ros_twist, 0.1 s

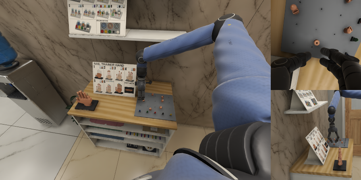R 678 -356 69, -6 3 -100, -92 40 7, 22, tips 0 -23 177, 15 21 178, -15 21 178. Head -26 43. Camera 131 -43 744, 65 -31 -69, -43 -90 0

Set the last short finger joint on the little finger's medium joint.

twist: {linear: {x: -0.028, y: -0.067, z: -0.051}, angular: {x: -0.03, y: -0.03, z: -0.02}}
gripper: {position: 0.021}
thumb: {thumb_x: 0.000, thumb_y: 0.000, thumb_z: 0.000}
index: {index_x: 0.000, index_y: 0.000, index_z: 0.000}
middle: {middle_x: 0.000, middle_y: 0.000, middle_z: 0.000}
head: {pan: 0.00, tilt: 0.00}
